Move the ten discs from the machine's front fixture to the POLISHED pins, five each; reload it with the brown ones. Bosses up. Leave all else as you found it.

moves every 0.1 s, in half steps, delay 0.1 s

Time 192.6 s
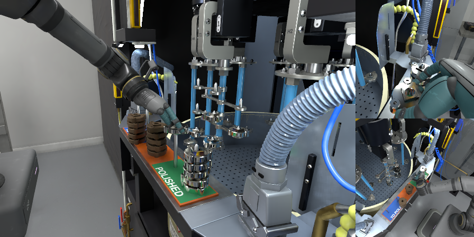C516 R499545380557579523537500407031t512510605i513569606m505538553e422474335

R500600500e563542506
R500610500e570552507
R500598500
R500576500
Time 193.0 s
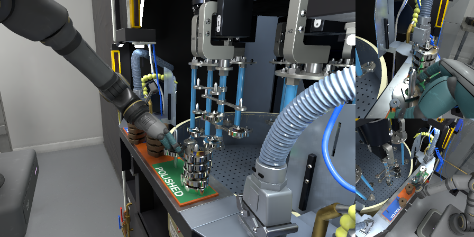C516 R499561380557579523537500407031t513510604i513569606m505538553e431479336

R500544500
hold
hold
hold
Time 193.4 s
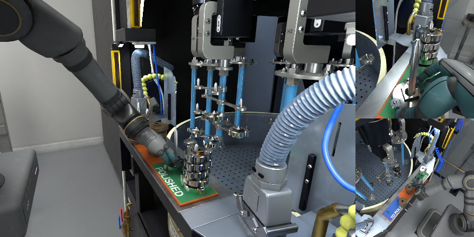C516 R499568381557579523537500407031t513510604i513569606m505538553e437484337

hold
Rt501510499i500490499
Rt499500500i500499500
R500492500t500499500i500501500
R500486500t500499500i500501500
R500480500t501498500i501502500
R501478498t500497500i500502500
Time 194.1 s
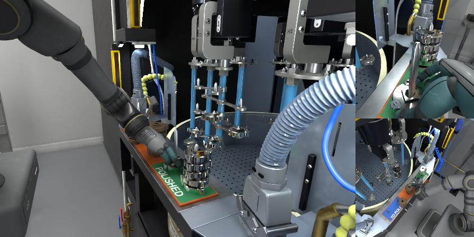C516 R499567381557579523537500407034t512508604i512572606m505538553e437484337

R501466498t500493500i500507500m500499503
R500450500i500505500m500500505
R500420500t500496500i500502500m500500505e452462491
R502394501500498500500m500500505e437454491
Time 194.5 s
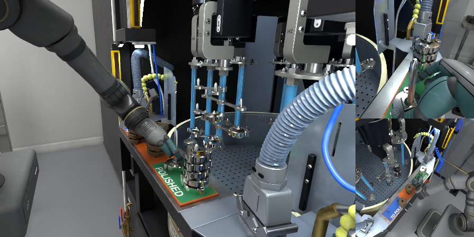C516 R499561381557579523537500407042t512502604i513577606m505537557e433481337

R510382506499492502500m500500504e434456489
R520388514497484503500t500501500m500500504e444468489
R533420525496472505500m500500502
R547452534496462505500
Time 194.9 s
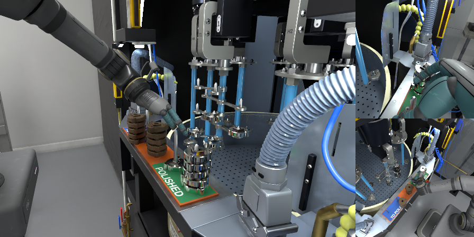C516 R500545381556579525541500409043t513501604i513576606m505537561e423474335

R556478539496456505500
R561490543496454505500
R561494546496454505500
R563498550496454505500
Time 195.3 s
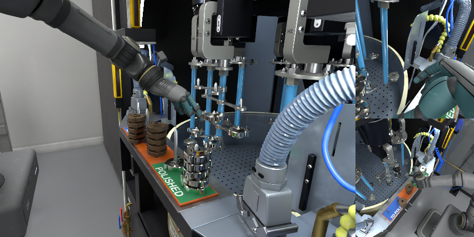C516 R509539389545582536563500422042t512502604i513576606m505537562e425476332

R566502558496462505500
R568508565497470503500
R563514568
R554522563
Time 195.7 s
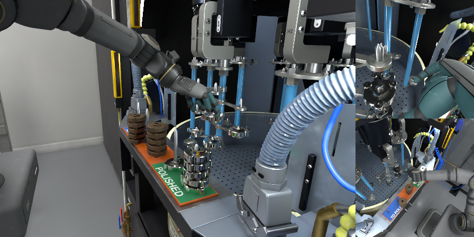C516 R520539399534584542577500437042t512502604i513576606m505537562e433482333

R540528549
R526530532
R513524516
hold
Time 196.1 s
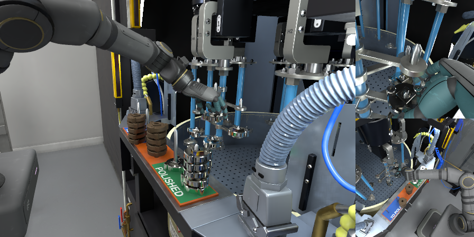C516 R526543406533584543579500438042t512502604i513576606m505537562e441488339

hold
hold
hold
Rt500506500i500496500
Rt500511500i500490500
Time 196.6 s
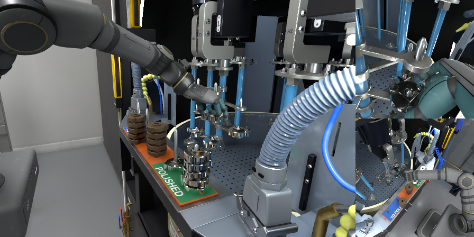C516 R526544407534584543579500438042t512502604i513576606m505537562e442489340

Rt500503500i500498500
Rt500508500i500494500m500500499
Rt501513499i501488499m500500497
Rt501518498i501483498
R502492501m500500497e504506495
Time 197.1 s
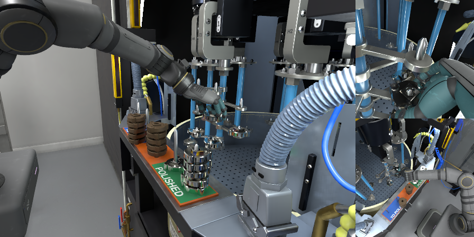C516 R526544407534584543579500438032t512509604i513570606m505537561e442489340

R502480501t502520497i502480497m500500497e500500494
R501466498
R501458498m500500497
R489458485
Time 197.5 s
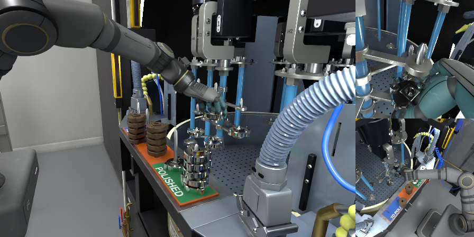C516 R526543407534584543579500438030t512510605i512570605m505537558e442489340

R468468460
R444480433500498500500m500500498
R421492410500494500500e415448427
R408502402499490502500e398450420
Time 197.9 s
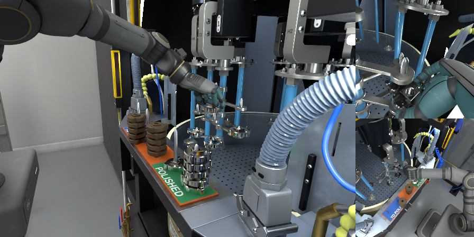C516 R522537402534584543579500438030t512510605i513570606m505537555e437484335

R398512401499486502500m500501498e386458421
R404516412499486502500
R417516428499488502500
R442510451499490502500
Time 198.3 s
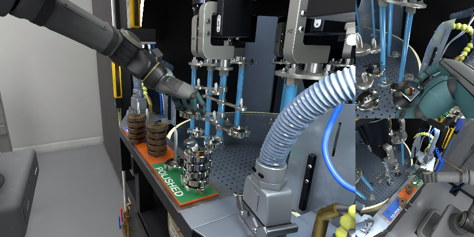C516 R507538386531584545583499444031t512510605i513570606m505538553e420477322

R468504473
hold
hold
hold
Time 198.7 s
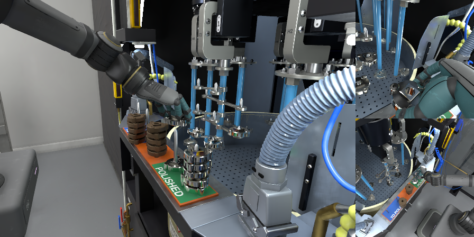C516 R500539380529584546585499447031t512510605i513569606m505538552e412476317

hold
hold
R500512500502500501500
R497524500
R497534500
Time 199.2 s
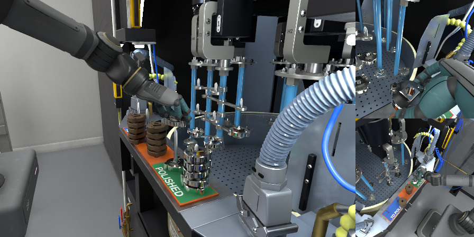C516 R500540380529584546585500447031t512510605i513570606m505538552e412476316

R499540502
R500552500
R500568500
R500582500e546520502
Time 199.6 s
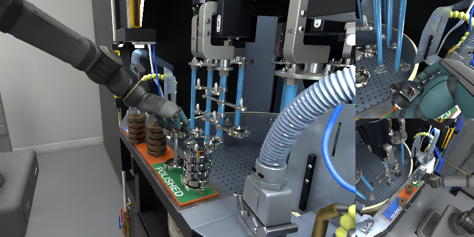C516 R499547380528584546585500447031t512510605i513569606m505538552e414477318

R500588500e555532497
R500576500
R500558500
R500534500
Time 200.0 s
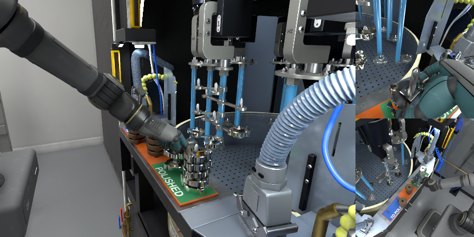C516 R499561380528584546585500447031t512510605i513569606m505538552e422481318

hold
hold
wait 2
Rt501510499i500490499
R500498500t499500500i499500500
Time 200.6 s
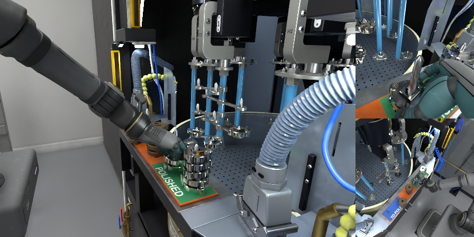C516 R499564380528584546585500447031t512510605i513569606m505538552e425483317

R500492500t500499500i500501500
R500486500t500498500i500501500
R500480500i501502500
R500474500t500497500i500502500
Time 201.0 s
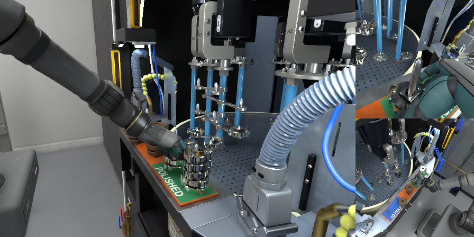C516 R499563380528584546585500447034t512508605i512572605m505538552e424482317

R500458500t500494500i500506500m500499504
R503436500t501494500i500504500m500498506e457472508
R506404500t501496500m500499507e444468508
R516388503501498498500m500500505
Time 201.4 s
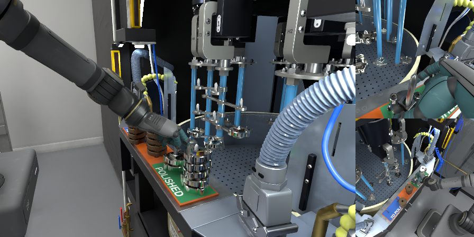C516 R499555380529584546585500447041t512503605i513577606m505536557e420479319

R552412512505490497500m500500504
R594454519511480496500
R626496524515474494500m500500502
R641520524516472493500e608582486
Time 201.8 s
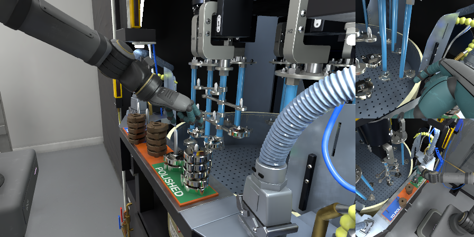C516 R509542382527582551588501453042t513502605i513577605m505536561e417477319

R643532526515472492500e613598493
R642538527515474492500e610608503
R624538541512478492500e599602522
R603536558511484493500
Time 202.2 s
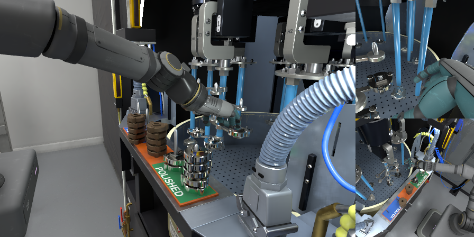C516 R531546388520576562594501467042t513502605i513577605m505536562e434491317

R572532573
R546530575
R525532563
R515532544
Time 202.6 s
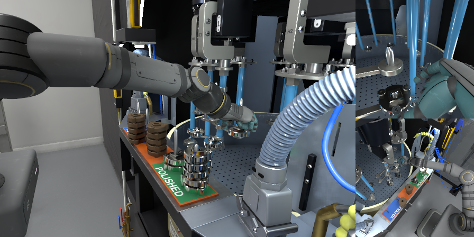C516 R543551399518573566596501473042t513502605i513577605m505536562e446503325

R508524525
R504514511
hold
hold
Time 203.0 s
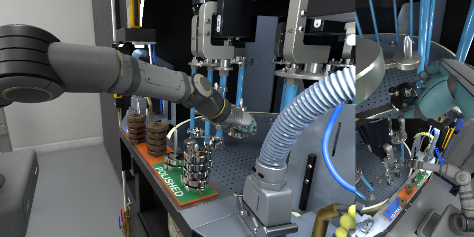C516 R544555403519573566596500472042t513502605i513577605m505536562e449506330

hold
Rt500502500i500498500
Rt500508500i500492500
Rt500505500i500498500
Rt500505500i500495500m500500499
Rt501510500i501490500m500500497
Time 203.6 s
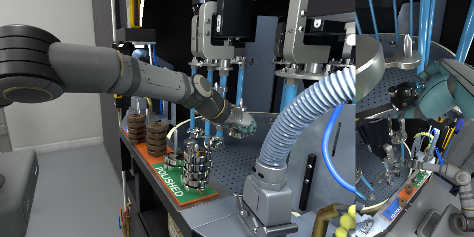C516 R544555403519573566596500472035t513506605i513572606m505536562e449506330

Rt501519498i501481498
Ri501483498m500500497
Rt501521497i501481497m500500497
R500498500
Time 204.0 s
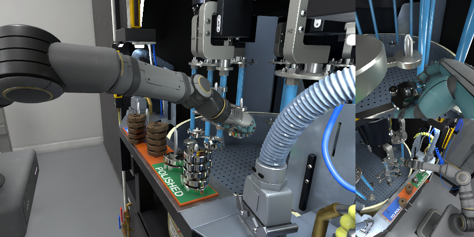C516 R544555403519573566596500472031t513509605i513568606m505537559e449506330

R500486500m500500497
R500474500
R500460500
R498458493m500500498
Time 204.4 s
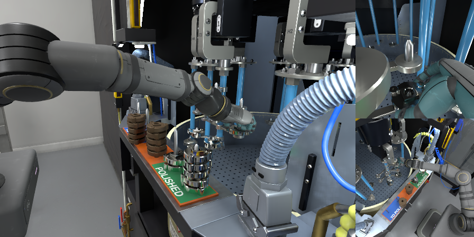C516 R544553403519573566596500472031t512509605i512568605m505537556e449506330

R492464470
R481474442
R459480421500502500500m500501498
R436478415500504500500
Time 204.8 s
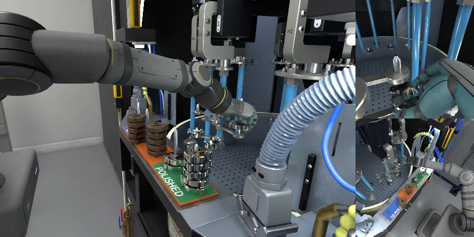C516 R543547398519573566596500472031t512509605i512568605m505537554e447503327

R410472430500508500500e418432439
R390470447500514500500e405420454
R376470464500516500500e398418469
R371472470499518502500e390420481
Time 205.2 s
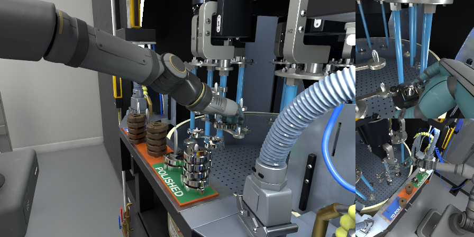C516 R529543386523573565594499467031t512509605i512568605m505538552e435493317

R370480475500518503500e389432486
R374488476500518503500e392446488
R393496481499514502500e411464488
R416500485499512502500
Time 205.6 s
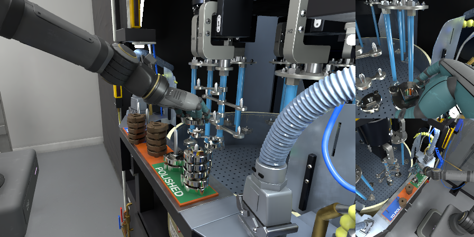C516 R508539381530573562590500457031t512509605i512568605m505538552e417481313

R450502492
hold
hold
hold
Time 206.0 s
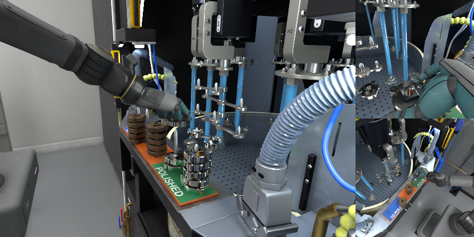C516 R500539380532573560588500453031t512509605i512568605m505538552e408478311

hold
R502510501
R500522503
R500532503
R500540500
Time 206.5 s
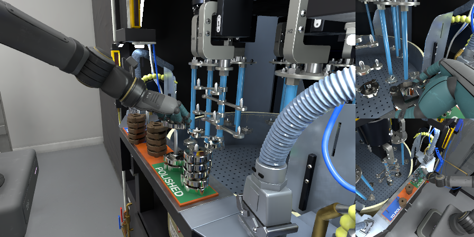C516 R500542380532573560588500453031t512509605i512568605m505538552e409479311

R500560500
R501580498
R502584501
R499574502
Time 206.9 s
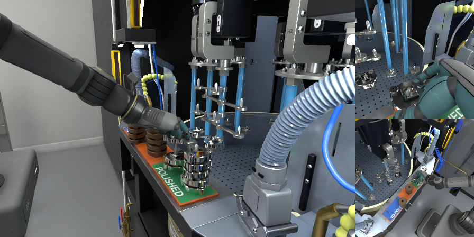C516 R500552380532573560588500453031t512509605i512568605m505538552e415483309

R499548502
hold
hold
hold
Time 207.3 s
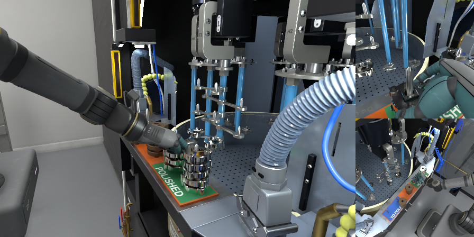C516 R500560380532573560588500453031t512509605i512568605m505538552e421489307

hold
Rt501515498i502485498
R502496501t500505500i500495500
R502492501t500499500i500501500e496500499
R502484501t500499500i500501500e492494501
R500480500t500499500i500502500
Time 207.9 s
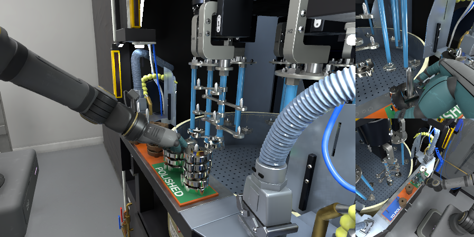C516 R500559380532573560588500453034t512507605i512570606m505538552e421489307

R500474500t500498500i500502500
R500458500t501495500i500506500m500500502
R503438503t500493500i500507500m500499505
R507414516499504502500t500495500m500498506e458442543
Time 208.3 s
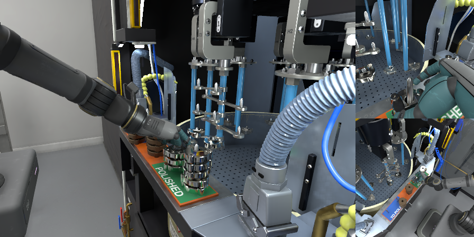C516 R500554380532573560588500453039t512504605i512574606m505538553e418486308

R515404538497510503500t500497500m500499506e473440563
R522430573495522506500m500500505
R526470606491530508500
R524516624489536509500e598496626
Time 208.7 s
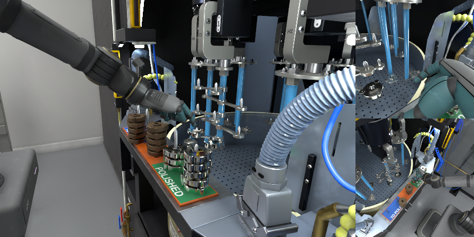C516 R502542385534574558586501449044t512500605i512578606m505536560e414477317

R516548628488540508500m500500501e618528627
R506570627487542510500e625556628
R501582623487542510500e617578634
R512578614488536508500
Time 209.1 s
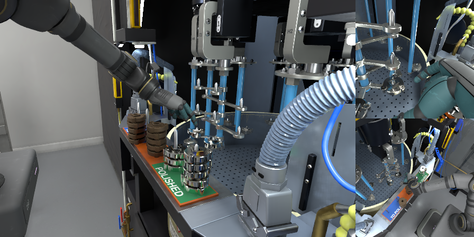C516 R505548407541580543571502429045t512500605i512578606m505536562e431479337

R527568601491526505500
R546552583495516503500
R555540565
R551534542
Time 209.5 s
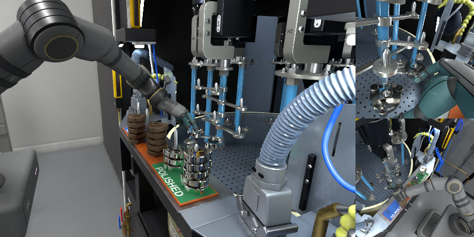C516 R509558422544584533560501420045t512500605i512578606m505536562e445493357

R538532526
R523524514
hold
hold
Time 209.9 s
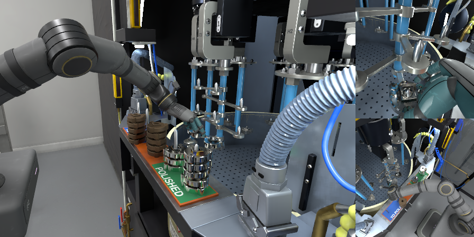C516 R515564428544584532559500419045t512500605i512578606m505536562e448500365

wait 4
R501498498
hold
hold
R500498497t500503500i500496500
Rt500509500i500491500
Rt500510500i500489500
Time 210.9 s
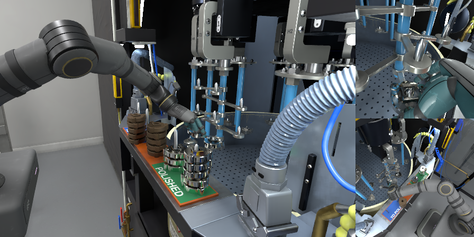C516 R516564428544584533559500419044t512500605i512577606m505536562e448501365

Rt500509500
Rt500495500i501500500
Rt501503500i501494500
Rt501511499i501487498m500500498
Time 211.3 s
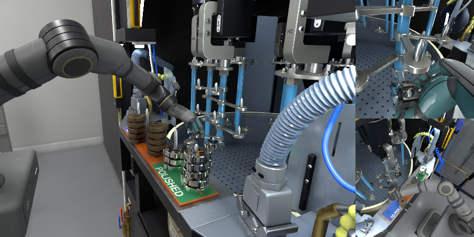C516 R516564428544584533559500419034t512506605i512570606m505536562e448501365

Rt501519498i502481497m500500497
R500492500
R500480500t501520497i502480496m500500497
R501468498m500500497
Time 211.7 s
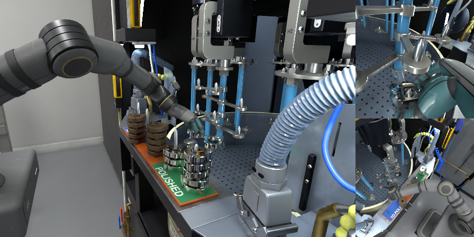C516 R516564428544584533559500419032t513508605i513567605m505536559e448501365

R501458498
R488460490m500500497
R465468473
R443472450500504500500e480450452
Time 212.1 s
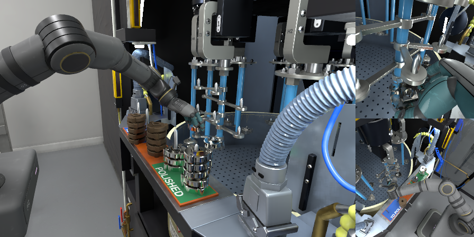C516 R516559428544584533559501419031t512508604i513567605m505536556e447498364

R432468425500510500500m500501498e472442440
R442456407499522502500
R462442395499532502500
R480432390499542502500
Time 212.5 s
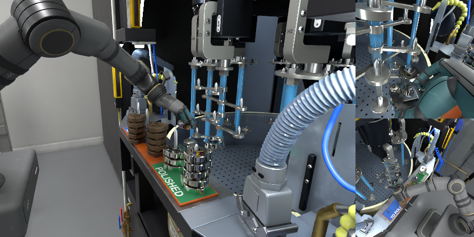C516 R506554418546584531555501417032t512508604i513567605m505537554e443489355

R490428387499546502500
R490434384499548502500
R480450381499548502500
R472468388498544499500
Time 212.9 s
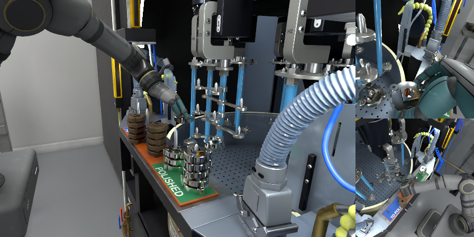C516 R504543399551584519534501406032t512508604i513567605m505537553e435481348

R470484405498536499500
R477494431500524500500e474484478
R487498460499514502500
hold
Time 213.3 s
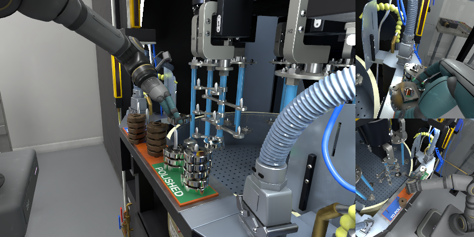C516 R500539383554584508514500401032t512508604i513567605m505537553e428476343

hold
hold
hold
R501510498
